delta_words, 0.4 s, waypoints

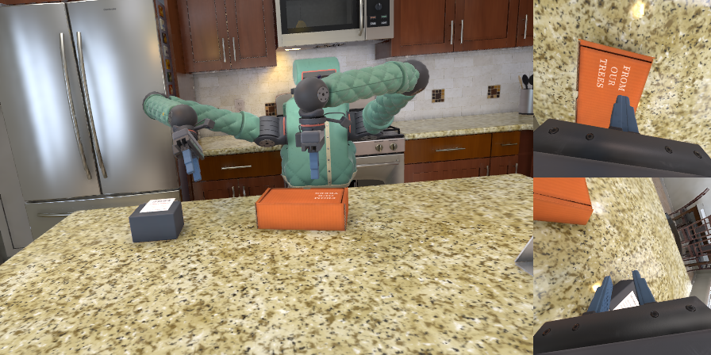R -224 236 1050, 21 69 -70, -20 -67 -72, 36. L 110 251 993, 0 100 0, -25 0 -97, 0. Base. Camera 1307, -2 24 97, 100 8 0

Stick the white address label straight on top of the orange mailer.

R left 78 down 25 away 79 tipnear 22 cw 4 tipleft 15 close 10 L right 1 near 1 tipaway 0 open 1 B500500500
